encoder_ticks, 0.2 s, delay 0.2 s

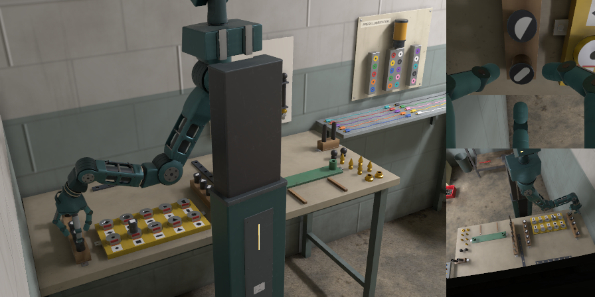R joints -84 26 85 -20 -76 -151, 170 490 103, 0 -1 -100, -60 -80 0, 54, tips 0 -35 152, 31 18 152, -31 18 152. Torso joints 731. Base. Camera -1204 762 990, 77 -48 -42, -54 -84 -3
1095,2341,3019,1824,1180,330,54,0,-35,152,31,18,152,-31,18,152,731,0,0,2048

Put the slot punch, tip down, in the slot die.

1095,2333,2999,1821,1209,342,48,0,-31,152,27,16,152,-27,16,152,731,0,0,2048
